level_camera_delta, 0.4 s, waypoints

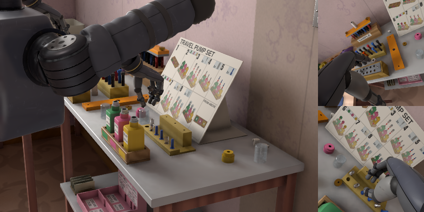R -29 476 1363, 4 100 1, 78 -4 62, 18, tips 15 30 124, 24 63 125, 6 63 125, -10 40 65, -21 39 60. L -361 332 1591, 0 100 0, -73 0 -68, 96, tips 15 12 123, 21 -106 124, 4 -106 125, -13 -107 122, -28 -104 102. Base. Camera 1413, 0 34 94, 100 -1 0

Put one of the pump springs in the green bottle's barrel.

R513550552503469499501t500500500i500500500m500500500r500500500l500500500 L500500500 B500500500
